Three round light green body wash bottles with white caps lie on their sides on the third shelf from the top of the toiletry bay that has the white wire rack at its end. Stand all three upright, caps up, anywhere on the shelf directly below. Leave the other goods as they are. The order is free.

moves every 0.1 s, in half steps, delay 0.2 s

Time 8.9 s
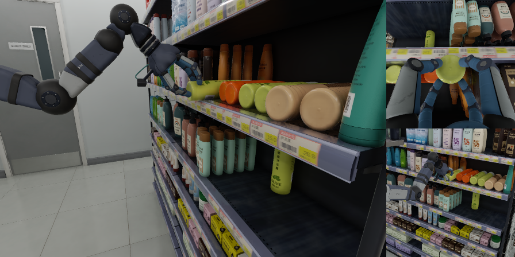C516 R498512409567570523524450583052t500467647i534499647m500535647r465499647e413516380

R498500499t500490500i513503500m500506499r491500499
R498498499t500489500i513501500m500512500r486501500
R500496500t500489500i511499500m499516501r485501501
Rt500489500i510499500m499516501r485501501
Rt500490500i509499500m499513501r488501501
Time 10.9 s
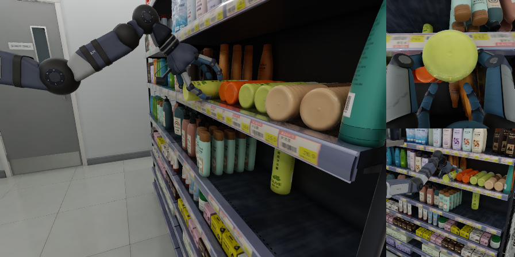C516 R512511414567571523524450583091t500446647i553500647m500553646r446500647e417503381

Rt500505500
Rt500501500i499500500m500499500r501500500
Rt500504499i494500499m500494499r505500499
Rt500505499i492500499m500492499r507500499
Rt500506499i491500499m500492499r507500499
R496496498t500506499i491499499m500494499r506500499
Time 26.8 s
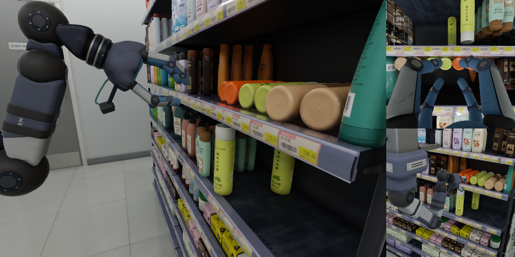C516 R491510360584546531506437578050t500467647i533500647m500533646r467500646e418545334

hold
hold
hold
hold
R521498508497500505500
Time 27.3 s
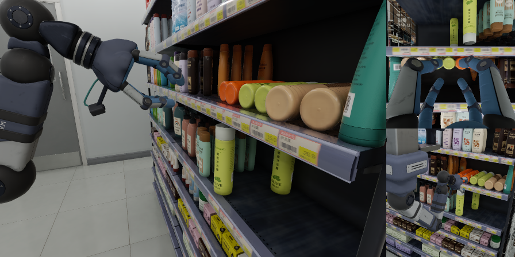C516 R489510357584545531506437578050t500467647i533500647m500533646r467500646e416545330

R546496515497500512500
R573494523494500517500
R587494527492500523500
R595492529492502523500
R595492529492502523500
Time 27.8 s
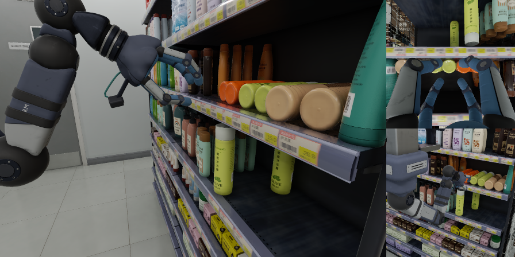C516 R500510361578555529512441580050t500467647i533500647m500533646r467500646e422538332

R595492529492500523500
R594492531492500523500
R582496527492500521500
R566502524494500517500
R549510518495500511500
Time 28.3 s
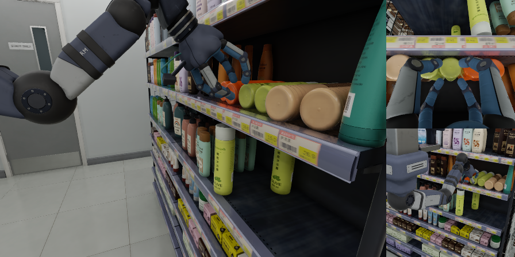C516 R527508369563574523525453584050t500467647i533500647m500533646r467500646e439505338

R533516513497500507500
R519522507
R507526503
R498526499
R495522497
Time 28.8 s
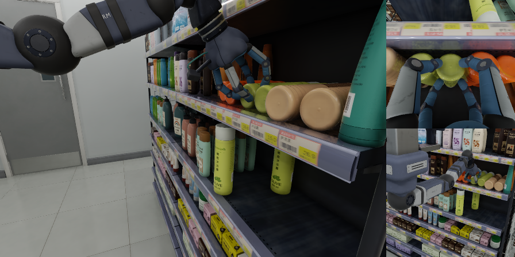C516 R535511372559578521528456585052t500467647i533500647m500535647r465500647e442490339

R489518495m501495500r505499500
R479518492m502493500
R466516488499500502500r507498499
R455516483500500500500m503490499r509497499
R449516481501500498500m503489498r510497498
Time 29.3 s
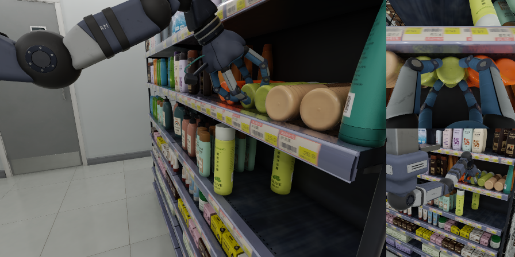C516 R532512371560577522527455585056t500467647i533500647m498539648r462501648e440499338

R448516480502500496500m504488497r510497498
R449516483502500496500m504488497r511498497
R449514483502500496500m503488497r511498497
R453514482502500496500m503487497r511499497
R457512484501500498500r511499497
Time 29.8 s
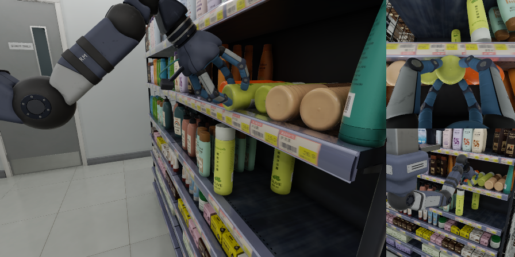C516 R521512367565572524524451584053t500467647i533500647m500536647r464500647e437513337

R466510488500500500500m502487496r511499497
R476508491t500498500i501501500m502489496r509499497
R486504496t500495500i505502500m501494497r505501498
R495500497t500491500i508501500m499500498r499502499
Rt500490499i512501499m498506498r493502499
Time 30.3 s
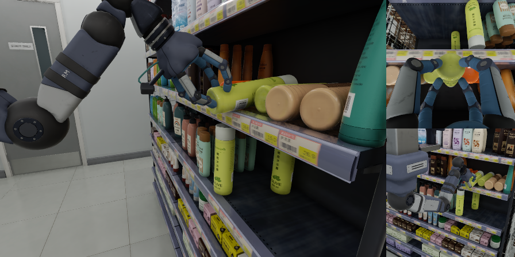C516 R512512364567570525522449583051t500466647i535499647m503533646r467497646e433522335

R498500499t500489500i511500500m498511500r487502500
Rt500489500i511500500m499516500r483501500
Rt500489500i511500500m499518501r483501500
R500498500t500490500i510500500m499515501r486500501
hold
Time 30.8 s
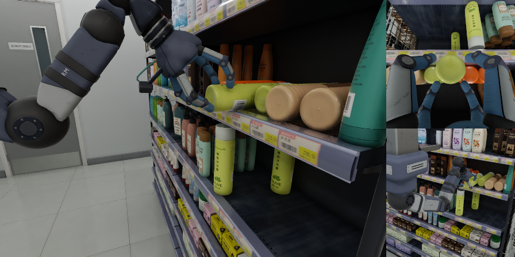C516 R512512364566571524523450583080t500450647i549500647m501546645r453500646e433521335

hold
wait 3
R499500502
R497502501
hold
hold
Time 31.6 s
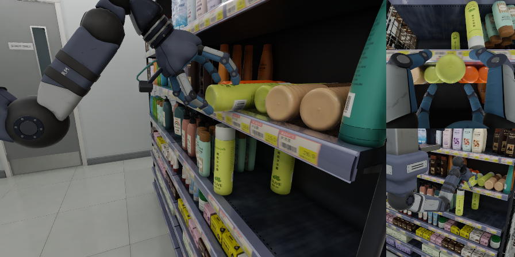C516 R512511364566571524523450583099t500442647i558500647m500557646r442500647e433521335

hold
R511500505
R523500508
R538498513
R550500517t500502500i499500500m500498500r501500500
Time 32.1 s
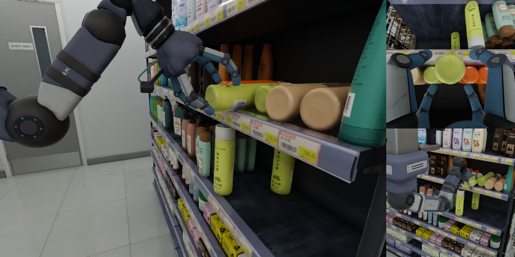C516 R513512364566571524523450583099t500442647i558500647m500557646r442500647e433521336

R555498519i497500500m500497500r502500500
R551498519t500506500i492500500m500491500r508500500
R530498512t500502500i498500500m500499500r502500500
Rt500504500i496500500m500496500r504500500
R500500500t500499500i502500500m500503500r498500500
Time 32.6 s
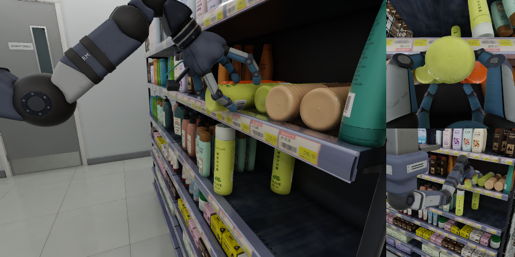C516 R526511369566571524523450584091t500446647i553500647m500553646r446500647e437512337

Rt500501500i498500500m500498500r502500500
Rt500504500i496500500m500496500r505500500
Rt500503500r504500500
Rt500506499i492500499m500492499r508500499
Rm500493499
Rt500507499i492499499m500493499r507500499
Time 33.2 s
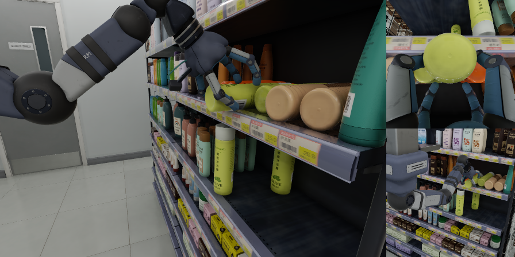C516 R526511369566571524523450583085t500449647i550500647m500550646r450500647e437511337

Rm500495500
R496496498t500504500i494498499m500499500r502500500
R489492495t500503500i496498499r499500500
R481494493t500502500i497498500m500503501r497500501
R477496492m500503501
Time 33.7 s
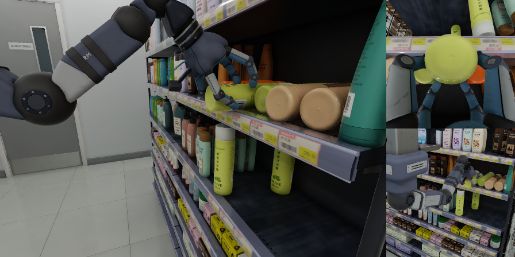C516 R526512369566571524523450583074t500452646i548502646m500541646r457500646e437512337

R476498491t500502500i497498500m500503501r497500501
R474496490i497499500r498500500
R474498490t500502500m500502500
R476500491
R485498495i497499499r499500500
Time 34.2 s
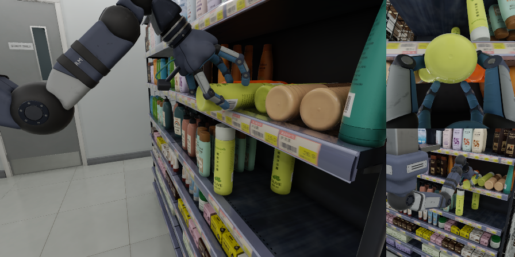C516 R519511366567570524523450583079t500450647i550501647m500545647r454500647e435517336

Rt500502500
hold
hold
Rt500504500i495500500m500499500r501500500
Rt500505499i493500499m500497499r502500499
R502498501r503500499
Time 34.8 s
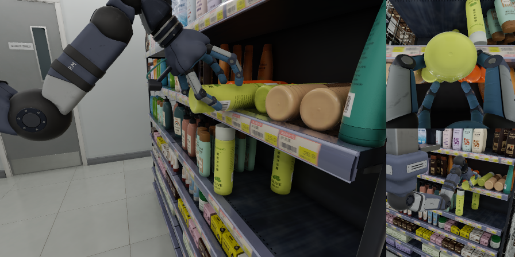C516 R516511365566571524523450583081t500450647i550500647m500546647r453500647e434518336

Rt500503499i494499499m500499500r501500500
Ri496499499
Rt500502500i496499500m500501501r498500501
Ri497499500m500501500
Rm500501500
R498504499499500502500t500502500m500501500
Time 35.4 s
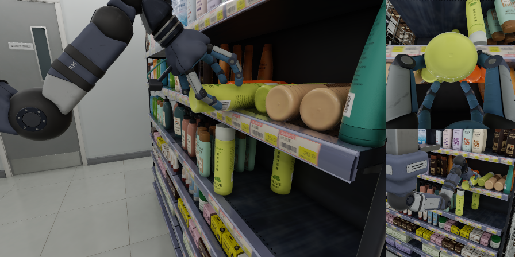C516 R517511365566571524523450583078t500450647i550501647m500545646r454500646e435518336

R493514497498500504500m500501500
R489524495497500507500m500501500
R489530495496500509500
R493528497498502510500
R496524498498502510500
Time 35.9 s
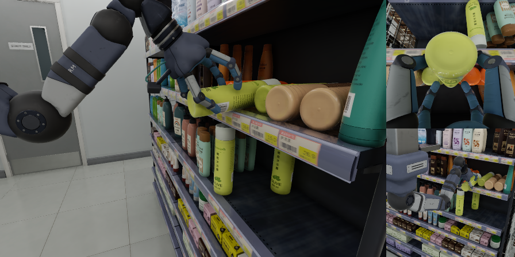C516 R515514365565573523524451584079t500451647i549501647m500546646r454500647e434519336

R496526498495500511500r500501500
R498526499495500511500t500502499m498496500r503502499
R500522500t500505499i494498499m497491499r508504499
R500510500498500504500t500507499i491498498m495486498r513505498
R500504500t500508499i489498498m494484498r515505498
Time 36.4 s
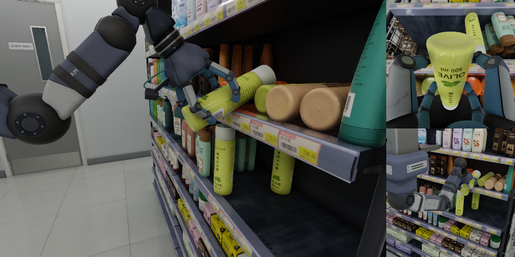C516 R514520364559578521528456585084t500451647i548502647m502550646r450498647e434520336

Rt500507499i491497499m494488499r512506499
Rt500507499i490497499m493487499r512507499
Rt500508499i489497498m492486498r514508498
Rm492485498
Ri489496498r514508498
Rm492485498
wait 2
R496498498502500496500t500510498i486496497m490480496r520510496
R490496498506500487500t500511498i485495497m490479496r521510496
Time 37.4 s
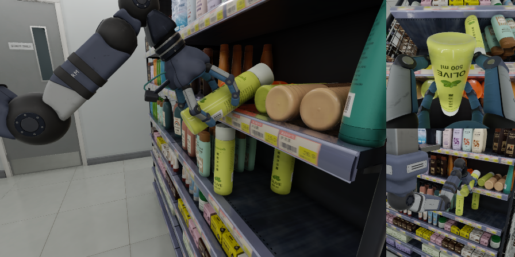C516 R514521364558579520529457585081t500452646i547502646m502549646r451498646e434520336

R486500496508500477500r519511496
R485504495510500469500m489480496r519511496
R483514494511500468500
R483518494512500466500
R484518492513500467500
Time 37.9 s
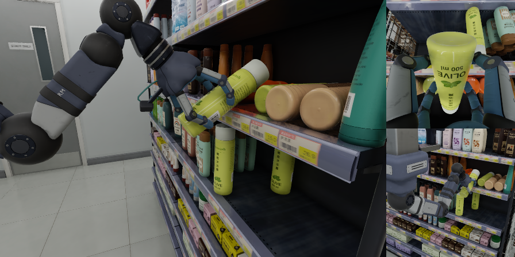C516 R511521363569568524522448583080t500453646i546502646m502549647r451498646e428530334

R484520492513500467500
R485522495512500466500
R485526495512500466500
R485534495512500466500
R485546495512500466500
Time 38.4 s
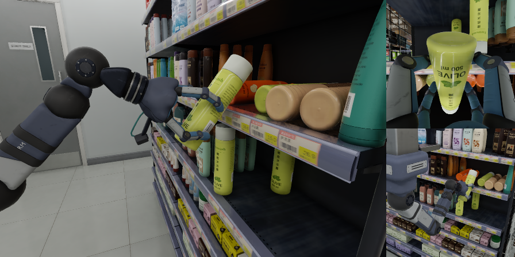C516 R507527362586541531503435576080t500453646i546502646m502549647r451498646e410550327

R484556492513500467500
R483562494513500467500
R483564494512500466500
R485564495511500468500
R482566492511500472500
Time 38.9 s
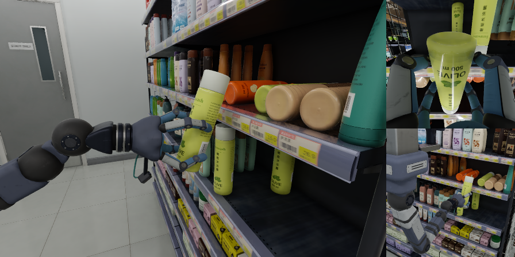C516 R503540360594510534483430569080t500453646i546502646m502549647r451498646e388563319

R477570492508500477500
R474576490505500485500i486494497
R471580491502500490500
R470584488502500492500
R472580489501500494500
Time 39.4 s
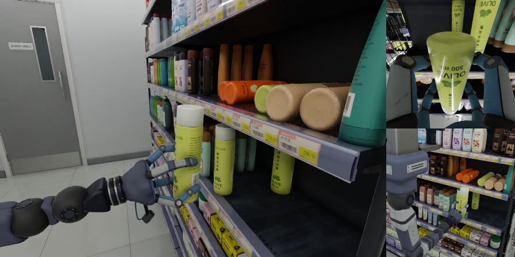C516 R497559358593486533467430564080t500453646i546502646m502549647r451498646e376566315

R483546494
hold
R504496502
hold
B501500500
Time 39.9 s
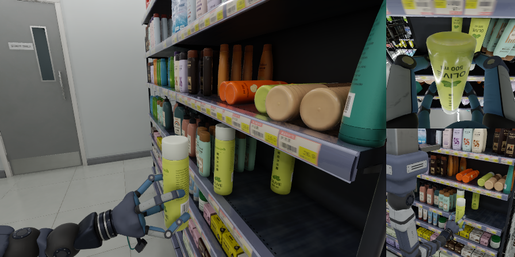C516 R491575356593482533464431563080t500453646i547502646m502549647r451498646e373566314

B510500500
B525500500
B539499500
B546499499
B543499499
